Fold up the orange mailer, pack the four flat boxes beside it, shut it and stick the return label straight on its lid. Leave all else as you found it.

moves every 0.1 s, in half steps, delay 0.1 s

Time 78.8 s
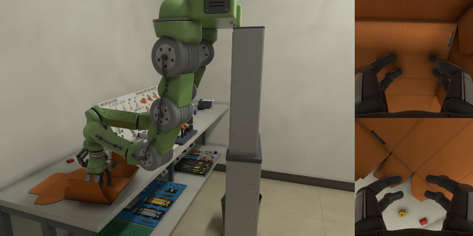C514 R393636570487599494420486441044t518470630i518530631m482530630r482470631e476577562 L412643518498600500476500403069t518540645i518455644m482465644r482553645e475586473

R510524548496500507500 Lt500498500i500508501
R506540527496500507500
R498544507497500506500
R494534481
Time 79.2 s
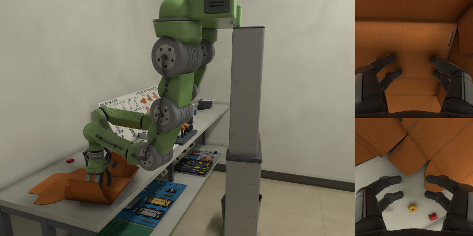C514 R394642577482598491421480442044t518470630i518530631m482530630r482470631e480579564 L412643518498600500476500403069t518540644i518456643m482465644r482553645e475586473

R488514467
R490494469
R492478480
R493470484500500497500
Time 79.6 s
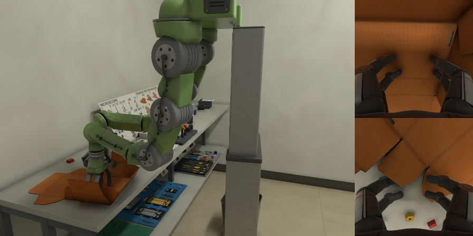C514 R393643571481598491421480442044t518470631i518530631m482530630r482470631e479579562 L412643518498600500476500403069t518540644i518456643m482465644r482553645e475586473

R492472480502500496500
R491476476
R491478470503500494500
R488482467504500493500
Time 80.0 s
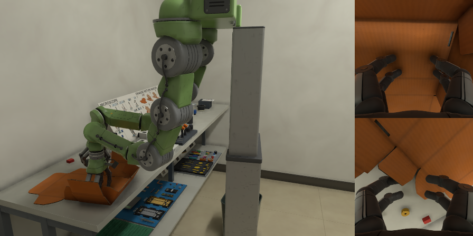C514 R392637567483598492421482442044t518470631i518530631m482530630r482470631e478578560 L412643518498600500476500403069t518540644i518456643m482465644r482553645e475586473

R487488466504500493500
R488496464
R490502463
R490508466
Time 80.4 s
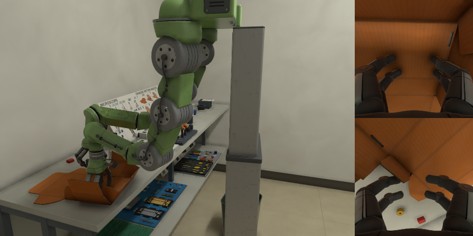C514 R390635560487599494420486441045t518470631i518530631m482530630r482470631e474576558 L412643518498600500476500403069t518540644i518456643m482465644r482553645e475586473

R490514469
R491520473
R492524474
R494526479
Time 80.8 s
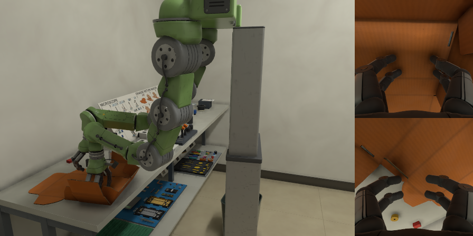C514 R388637553487599494420486441044t518470630i518530631m482530630r482470631e473575555 L412643518498600500476500403069t518540644i518456643m482465644r482553645e475586473

R494528481
R493532484
R495532489
R496520493
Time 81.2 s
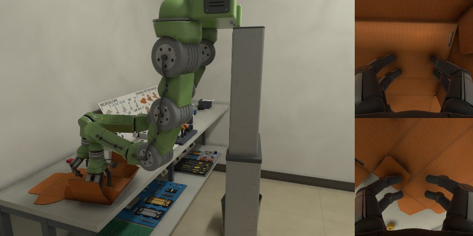C514 R388643550487599494420486441044t518470630i518530631m482530630r482470631e472575554 L412643518498600500476500403069t518540644i518456643m482465644r482553645e475586473

Lt500499501i500507502r500490502
hold
Rt501500501
R499500501 Lr500489502
R502476517501500499500 Lt500498501i500508502m500498501
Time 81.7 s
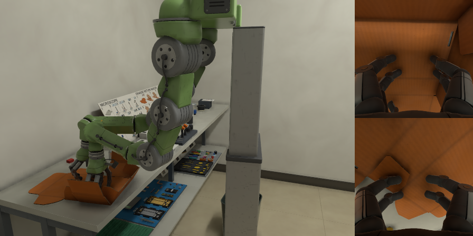C514 R387644549487599494420486441044t519470630i518530631m482530630r482470631e472575554 L412643518498600500476499403069t518540645i518456644m482465644r482553645e475586473

R506452536 Lm500499501r500488502
R508450547 Lt500498500i500508501
R511460550t499500500 Li500509501
R507458543 Lt500498500
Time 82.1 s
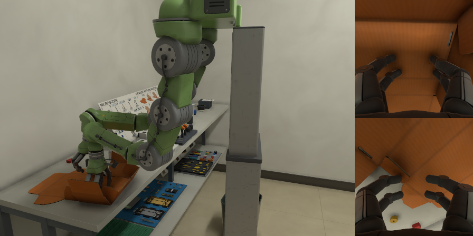C514 R389636557487599495420486441044t519470631i518530631m482530630r482470631e474576557 L412643518498600500476500403069t518540645i518455644m482465644r482553645e475586473

R503452530501498499500t499503500i500497500m500497500r500503500
R500468514503486497500t500509500i500492500m500492500r500508500
R498494504504472493500t500507500i500494500m500494500r500506500
R499504501506464492500t500503498i500494498m500494498r500506498
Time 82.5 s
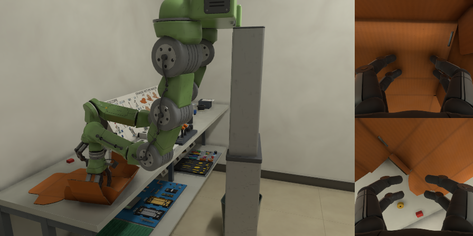C514 R391628562489599495427489433032t518477631i518525631m482524631r482475631e473574559 L412643518498600500476500403069t518540645i518456644m482465644r482553645e475586473

R499506501506462492500t500497500i500498500m500498500r500502500
R497506500504462493500t500501500i500495500m500496500r500505500
R497506500506462495500i500496501m500496501r500504501
R499506499506462495500t500504500
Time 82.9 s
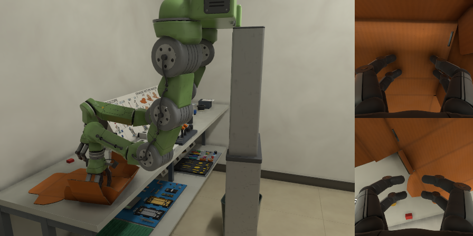C514 R391629562494600496445494417028t518477631i518521630m482521630r482479630e471572558 L412643518498600500476500403069t518540645i518456644m482465644r482553645e475586473

R499506499504462493500t500504500i500498500r500502500
R497504500504462493500t500503499i500494498m500495498r500506498
R499508501506466495500t500508496i500487493m500487493r500513493
R499522501504478496500t500499500i500499500m500499500r500501500
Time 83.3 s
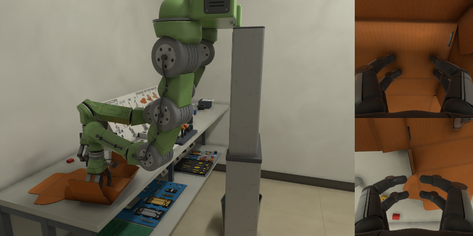C514 R392629563499600499470499405019t518481630i518516629m482516629r482484629e468570558 L412643518498600500476500403069t518540645i518456644m482465644r482553645e475586473

R497536500t500503499i500496499m500496499r500504499
R497544500500500500500t500499502i500502504m500502504r500498504
R499542499t500504501i500498502m500498502r500502502
R499528499t500504501i500498502m500498502r500502502
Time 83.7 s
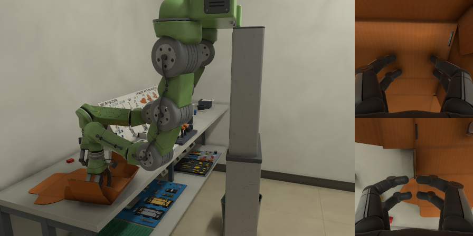C514 R392636563501600501476501403012t518484629i518512629m482512629r482488629e468571558 L412643518498600500476500403069t518540645i518456644m482465644r482553645e475586473

Rt500505501i500496501m500496501r500504501
Rt500505500i500496500m500495500r500504500
Rt500504500i500495500m500495500r500505500
Rt500504500i500495500m500495500r500505500
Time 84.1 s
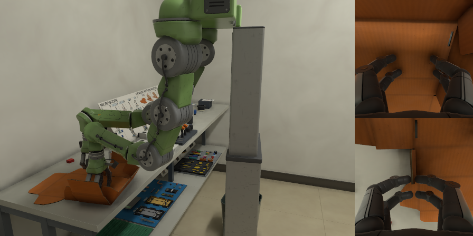C514 R392639562500600501476501403002t518490630i518508631m482507631r482492630e468571558 L412643518498600500476500403069t518540645i518456644m482465644r482553645e475586473

R496502498t500499500i500499500m500498500r500502500
Rt500505496i500492494m500492494r500508494
R497502497t500510492i500484488m500484488r500515488
R497500497t500514490i500480484m500480484r500520484
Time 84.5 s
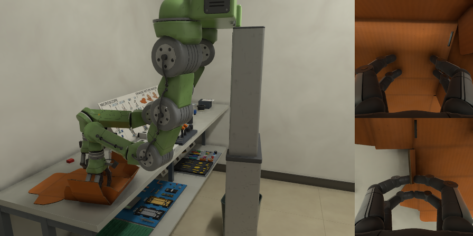C514 R392639562500600501476501403000t518491630i518506630m482506630r482494630e468571558 L412643518498600500476500403069t518540645i518456644m482465644r482553645e475586473

R499498496501500501500i500480485
R502494496505500506500t500513492i500479485m500480485r500520485
R509486497508500509500r500519486
R517480495511500515500m500480486
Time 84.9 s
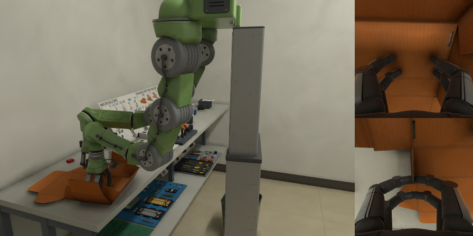C514 R393637561496600504476503403000t518493630i518507631m482505629r482495629e472574556 L412643518498600500476500403069t518540645i518456644m482465644r482553645e475586473

R524478494514498517500i500478483
R531478493515498519500
R536480491516498520500
R540484490518498522500
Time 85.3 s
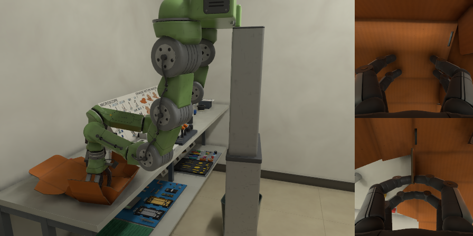C514 R398632560481597514476509403000t518493630i518507631m482505629r482495629e486581554 L412643518498600500476500403069t518540645i518456644m482465644r482553645e475586473

R543488487518496522500
R546494487513496523500
R546500490509496524500
R543506490508496523500
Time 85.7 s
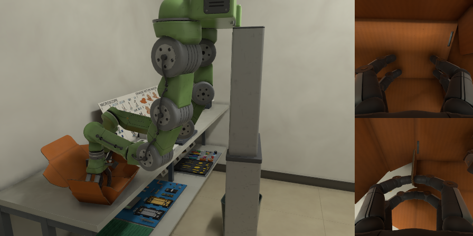C514 R407630558462590522476514404000t518493631i518507631m482505629r482495629e505586553 L412643518498600500476500403069t518540645i518456644m482465644r482553645e475586473

R540512490506496521500
R537514490506496519500
R533518491506496519500
R526518492505498514500
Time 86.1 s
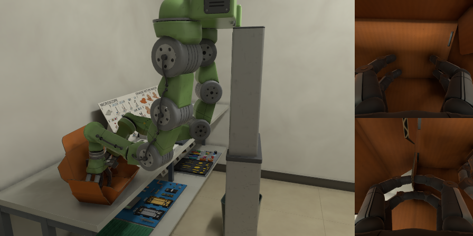C514 R413631556448581525476514404000t518492631i518507631m482505629r482495629e521588555 L412643518498600500476500403069t518540645i518456644m482465644r482553645e475586473

R521518494504498510500
R513512496503498506500
hold
hold
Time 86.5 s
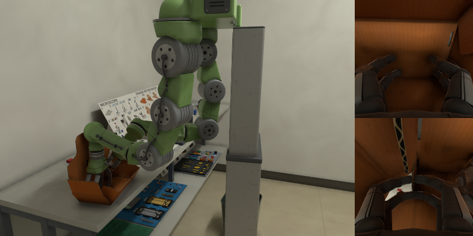C514 R416632556442577526476514404000t518492631i518507631m482505629r482495629e527588556 L412643518498600500476500403069t518540645i518456644m482465644r482553645e475586473

L512506486t500494499i500513500m500503499r500484502
L516468482499502496500t500486497i500524497m500514496r500472499
L513430485t500479494i500532492m500527491r500463494
L510412485t500481492i500528489m500526489r500467492e502498496
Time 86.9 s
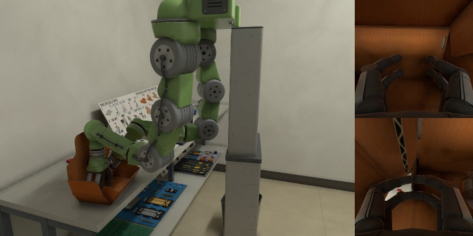C514 R415632555443578525476514404000t518492630i518507630m482505629r482495629e527589556 L414634515499600499475499403024t518523640i518483639m482483639r482521643e477586472

L508442476501500499500t500514501i500482501m500482501r500517501e502500493
L502478482t500517498i500478497m500478497r500520495e500500494
Lt500510493i500484494m500485494r500515489e499498499
Lt500496490i500500491m500501491r500499487
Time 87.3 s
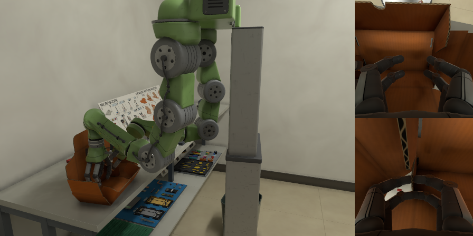C514 R416632555443578525476514404000t518492630i518507630m482505629r482495629e527589556 L415629512500600500475500403047t518533635i518470634m482470633r482532635e477586471

R500500500500500500500 L500500500500500500500t500493494i500507495m500507496r500493493
Li500507499m500507499r500491498
Lt500497499r500494500
R504506499 Lt500496499i500504499r500494499
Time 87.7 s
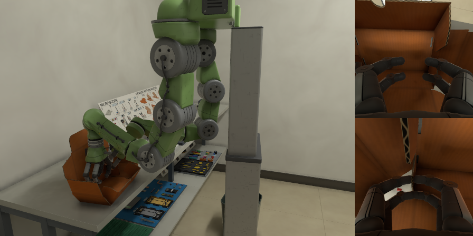C514 R415631556442578525476513404000t518492631i518507630m482505629r482495629e527589556 L415629512500600500475500403035t518527631i518477631m482477631r482524631e477586471

Lt500494500m500502500
Lt500492497i500509496m500509496r500491496
Lt500501500i500501500m500501500r500499500
L502496482t500501500i500500501m500501500r500499500
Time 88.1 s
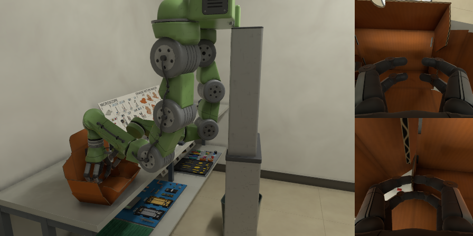C514 R415631556442578525476513404000t518492631i518507630m482505629r482495629e527589556 L415629512500600500474500403024t518522630i518482629m482482629r482518629e477586471

L503490456t500500502i500497502m500496502r500503502
L501488436i500498501r500502501
L498490428t500499500
L498494445m500499500
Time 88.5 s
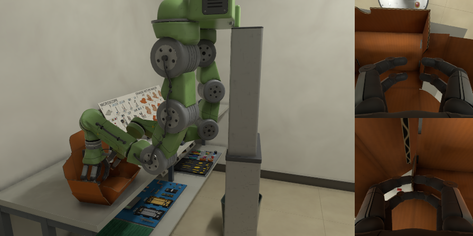C514 R415631555442578525476513404000t518492631i518507630m482505629r482495629e527589556 L414627499500600501475501403026t518521631i518479631m482479631r482520631e480587467

Rt500513490i499479484 L499500476
L500518497
L501542501t500498500i500501500m500501500r500499500
L501556501t500494500i500505500m500505500r500495500
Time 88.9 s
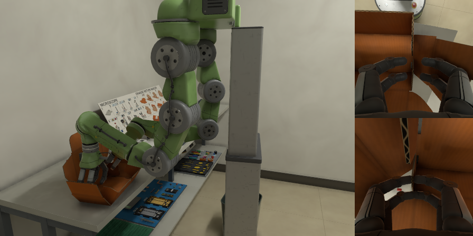C514 R415631556442578525476513404000t518492630i518507630m482505629r482495629e527589556 L414633497500600500475500403025t518520631i518480631m482479631r482520631e481588465

L503558500
L503540500i500505500m500505500r500495500
Lt500497500i500505500m500505500r500495500
L501502499i500505500m500505500r500495500
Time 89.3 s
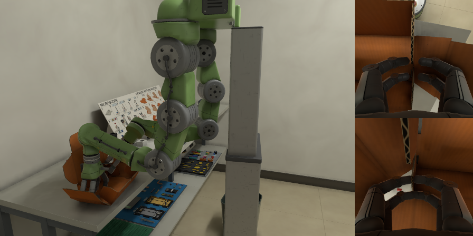C514 R415631555442578525476513404000t518492630i518507630m482505629r482495629e527589556 L414639497500600500475500403013t518515631i518486631m482486631r482514631e483589465

Lt500497500i500505500m500505500r500495500
Lt500497500i500505500m500505500r500495500
Lt500496500i500505500m500505500r500495500
Lt500496500i500505500m500505500r500495500
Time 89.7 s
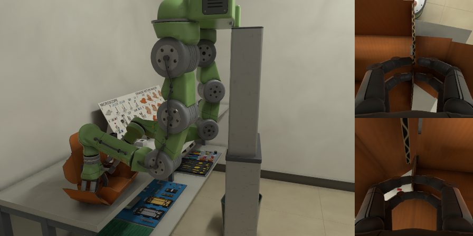C514 R415631556442578525476513404000t518492630i518507630m482505629r482495629e527589556 L414639497500600500475500403005t518511631i518491631m482491631r482509631e483589465

Lt500496500i500505500m500505500r500495500
Lt500496500i500501500m500500499r500500499
Ri499479485 Lt500497497i500506495m500507495r500493495
Lt500492493i500514489m500515489r500485489
Lt500488490i500521484m500522484r500479484
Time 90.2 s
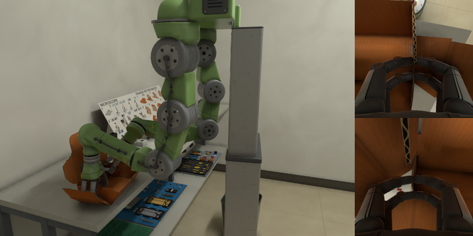C514 R415631555442578525476513404000t518492630i518507630m482505629r482495629e527589556 L414640497500600500475500403000t518508631i518493630m482492630r482507630e483589465

Lr500479485
hold
L501502499502500511500
L500504500505500526500
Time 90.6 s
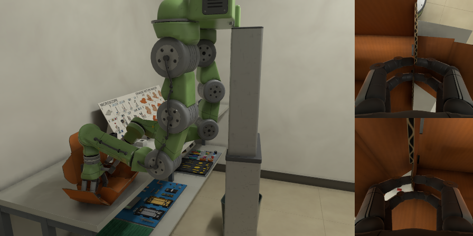C514 R415631555442578525476513404000t518492630i518507630m482505629r482495629e527589556 L414640497499600500475500403000t518508630i518494630m482492630r482507630e484589464

Ri499479485 L503506500507500534500
Ri499479485 L501508499510500537500
Rt501514489i499479485 L501510499511500539500
Ri499479485 L501512501511500539500
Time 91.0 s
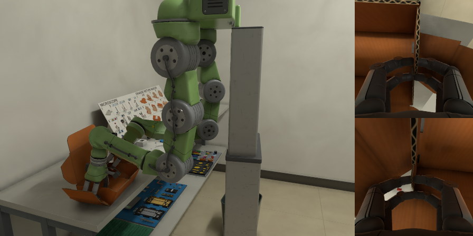C514 R415631555442578525476513404000t518492630i518507630m482505629r482495629e527589556 L413640498476597506474500403000t518508629i518494630m482492631r482507630e497590458

Ri499479486 L501512501511500539500
Ri499479486 L501514501511500539500
Ri499479486 L500516500511500539500
Ri499479486 L501516501510500537500
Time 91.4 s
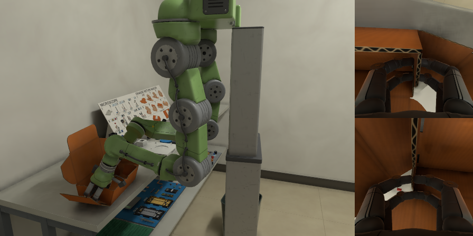C514 R416631555442578525476513404000t519492630i518507630m482505629r482495629e527589556 L412641498450586513474500403000t518508629i518494629m482492631r482507630e510589450

Ri499479486 L501512501506500527500
Ri499479486
Ri499479486 Li500519487m500522483
Ri499479486 L503506500501498501500
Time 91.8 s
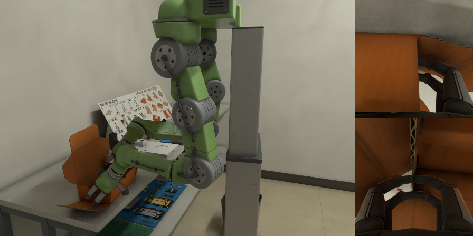C514 R416632555442578525476514404000t519492630i518507630m482505629r482495629e527589556 L411642499438577516474499404000t518508629i518494629m482492631r482507630e514588447

Ri499479486
Ri499479486
Rt500512491i499481487m500482487r500518488
Rt500506496i499491495m500491495r500509495 L501508499
Rt500499500i500499500m500499500r500501500 L501510499
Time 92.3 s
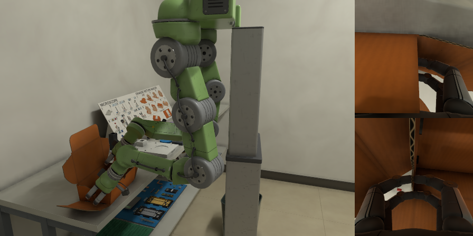C514 R416632555442578525476514404000t519492630i518507630m482505629r482495629e527589556 L411642499438577516474500403000t518508629i518495629m482492630r482507630e514588446

Rt500499500i500501500m500501500r500499500 L503514500
Rt500498500i500502500m500501500r500498500 L503518500
Rt500498500i500503500m500502499r500498499
Rt500496499i500504500m500503499r500497499 L503518497i500519486m500521484
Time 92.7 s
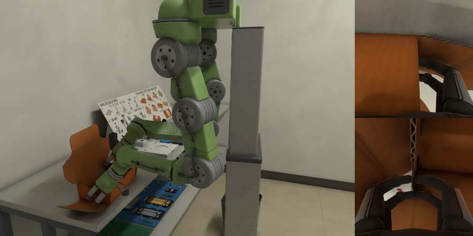C514 R416632555443578525476514404002t519490631i518508630m482507630r482493630e527589556 L411643499438577517474500403000t518508629i518495629m482492630r482507630e514588446

Rt500492500i500510500m500510500r500491500
Rt500494500r500491501
Rm500508501
Rr500496501
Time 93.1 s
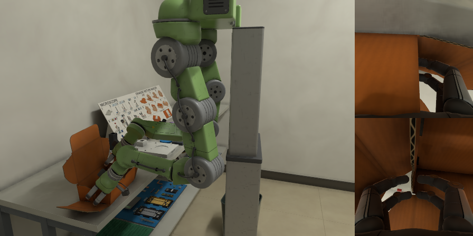C514 R416632555443578525476514404018t519483630i518517630m482515630r482485630e527589556 L411643499438577517474500403000t518508629i518495629m482492630r482507630e514588447

hold
R501498501
hold
hold
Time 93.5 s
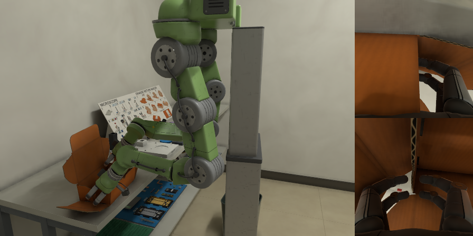C514 R416632555443578525476514404020t519482630i518518630m482518630r482482631e527589556 L411643499438577517474500403000t518508629i518495629m482492630r482507630e514588447

L503518497499500496500
L503520497497500491500
L503520497496498490500
L504520499496498487500
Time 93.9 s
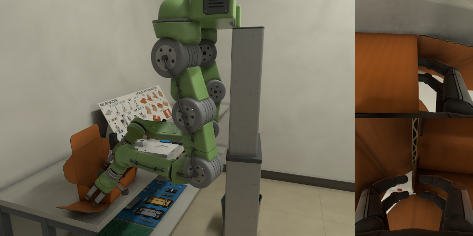C514 R416632556443578525476514404020t519482630i518518630m482518630r482482631e527589556 L411643499441579516474500403000t518508630i518495629m482492629r482507629e513588448

L504520499m500521486r500480487
hold
hold
R507506499493502487500
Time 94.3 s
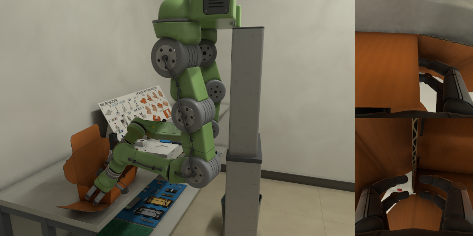C514 R417632555443578525476514404020t519482630i518518630m482518630r482482631e527589556 L411643499443581515474500403000t518508630i518495629m482492629r482507628e512588448

R514512498488504473500
R516514496484504466500
R516516496484504466500
R517516495483504467500
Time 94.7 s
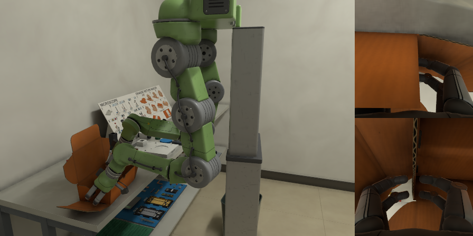C514 R421635554464592517476508403020t519482630i518518630m482518630r482482631e520588555 L411643499443581515474500403000t518508630i518495629m482492629r482507628e512588448

R517516495483506467500t500504500i500497500m500497500r500503500
R516514496484506466500t500506500i500495500m500495500r500505500
R516516496484504466500
R516516496484504466500t500504500i500495500m500495500r500505500
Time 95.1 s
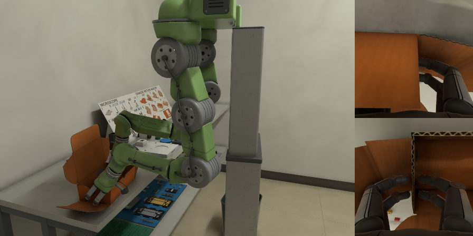C514 R425639553485599507474503403011t519487630i518515630m482514630r482486631e510587554 L411643499443581515474500403000t518508630i518495629m482492629r482507628e512588448

R516516496484504468500i500495500m500495500r500505500
R509510497489502480500t500502500i500495500m500495500r500505500
R503502500t500503500i500495500m500495500r500505500
Rt500504500i500495500m500495500r500505500
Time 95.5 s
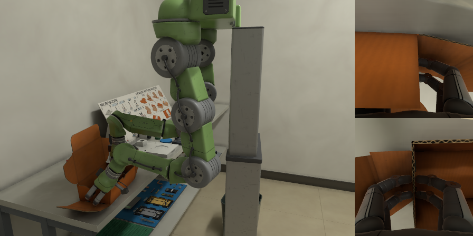C514 R428641552500600500473500404003t519490631i518509631m482509631r482491631e504586554 L411643499443581515474500403000t518508630i518495629m482492629r482507628e512588448

R500502500t500504500i500495500m500498500r500502500 Lt500491494i500515490m500517491r500484491
R500506500t500501498i500496497m500496497r500504497 L504512499t500497498i500506497m500506497r500494497
R500510500t499506495i500489492m500488492r500512492 L504504499t500501500i500499500m500501500r500499500
R500512500t499511491i500482486m500481486r500519486 L504502499t500501500m500499500r500501500
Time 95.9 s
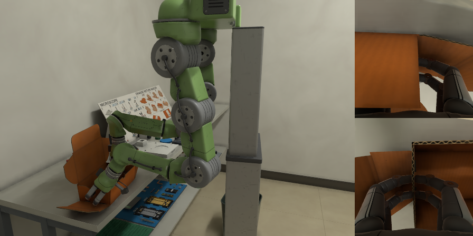C514 R427641552500600500473500404000t519492630i518506630m482507630r482493630e504586554 L412643499444581515474500403000t518509630i518494630m482492629r482507629e512588448

R500512500t500513491i500481486m500480486r500520486 L503496497499500496500t500502499i500498499m500498500r500502500
R503516500i500481487 L501464499498502489500t500502499i500498499m500497500r500502500
R503520500 L500428503495504480500t500506499i500493499m500494500r500506500
R504524502500500497500t500512492 L500416503492504474500t500508501i500490501m500492501r500508501
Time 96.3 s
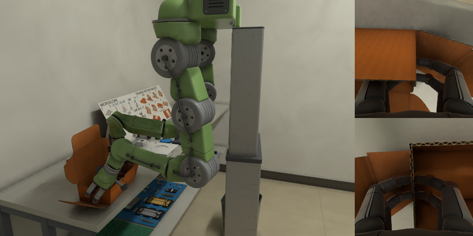C514 R427642552499600500473500404000t519492629i518507629m482507629r482493629e504586554 L412636498450586514473500404006t518512629i518491629m482489629r482510629e509589451

R504526502 L498420504490502469500t500506501m500494501r500508501
L498424504488500464500r500505501
L500428506491498464500
L500452506495500477500
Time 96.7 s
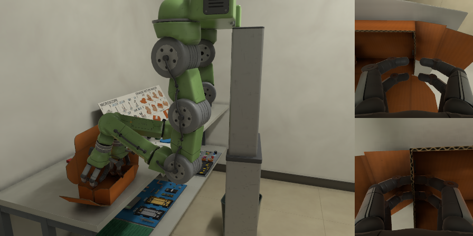C514 R427643552499600500473500404000t518492629i518507629m482507629r482493629e504586554 L413620498471595508472500404020t518518630i518483630m482483630r482517630e494589460

hold
L501498501
hold
hold
hold
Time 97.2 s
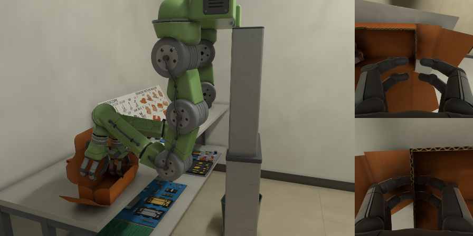C514 R427643552499600500473500404000t518492629i518507629m482507629r482493629e504586554 L414618499475596507472500404020t518518630i518482630m482483630r482517630e491588461

L500498500
L501498501
hold
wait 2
L492502483488498490500t501505500i500494500m500494500r500506500
